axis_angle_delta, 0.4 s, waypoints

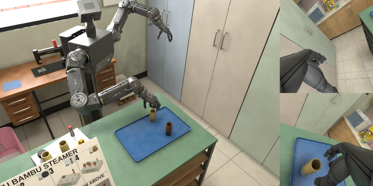R 564 -174 122, -1 0 -100, 93 37 0, 54, tips 13 6 104, 20 73 105, 5 72 105, -8 34 56, -18 33 50. L 414 391 295, 0 0 -100, -100 0 0, 81, tips 13 10 103, 18 -89 104, 3 -90 105, -11 -90 102, -24 -88 86. Base. Camera 915 -991 929, -36 70 -62, 89 45 -2

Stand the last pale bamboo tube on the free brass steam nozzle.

right position: 0.6 1.4 -0.8; rotation: -0.08 -0.27 -0.96 1.2; gripper: 5.4; thumb: 0.0 0.0 -0.1; index: 0.0 0.0 0.0; middle: 0.0 0.1 0.0; ring: 0.0 0.0 -0.1; little: 0.0 0.0 0.0
left position: 0.0 -0.1 0.0; rotation: -0.47 -0.86 -0.18 0.1
base: 0.0 0.0 0.0
